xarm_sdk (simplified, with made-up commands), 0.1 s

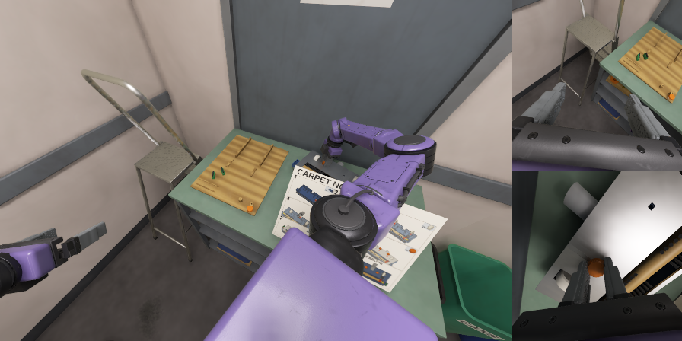R 233 -754 73, 0 0 -100, -73 68 0, 25. L 503 101 327, 57 -48 -67, -65 -76 0, 94. Base. Head -49 49. Camera 101 -58 708, 43 -49 -75, -75 -66 0
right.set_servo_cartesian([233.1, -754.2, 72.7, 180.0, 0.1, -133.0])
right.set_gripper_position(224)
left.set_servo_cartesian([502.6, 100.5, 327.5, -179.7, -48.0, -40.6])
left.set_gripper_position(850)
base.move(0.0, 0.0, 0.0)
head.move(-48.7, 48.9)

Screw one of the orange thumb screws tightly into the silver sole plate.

right.set_servo_cartesian([233.8, -755.1, 72.5, 179.9, 0.1, -165.5])
right.set_gripper_position(0)
left.set_servo_cartesian([502.7, 100.0, 327.3, -179.6, -47.9, -40.6])
base.move(-0.1, 0.0, 0.0)
